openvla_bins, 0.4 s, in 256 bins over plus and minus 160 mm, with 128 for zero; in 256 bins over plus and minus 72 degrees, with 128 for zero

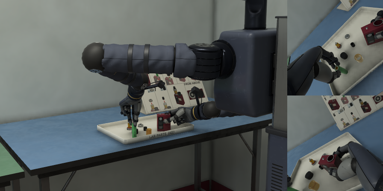R 97 109 1806, -90 43 7, -2 -20 98, 24, tips 16 27 124, 23 65 126, 7 66 125, -10 43 56, -22 42 51. L -40 112 1701, 1 98 21, 38 19 -91, 11, tips 15 -33 124, 24 -60 125, 6 -58 126, -10 -42 56, -22 -42 51. Base. Camera 532, -2 -98 -21

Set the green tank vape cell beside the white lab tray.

128 128 128 128 128 128 91 127 115 130 128 139 129 128 137 129 128 128 129 128 128 128 128 121 127 128 128 128 56 128 137 129 128 120 129 128 120 129 128 128 129 128 128 128 128 128 128
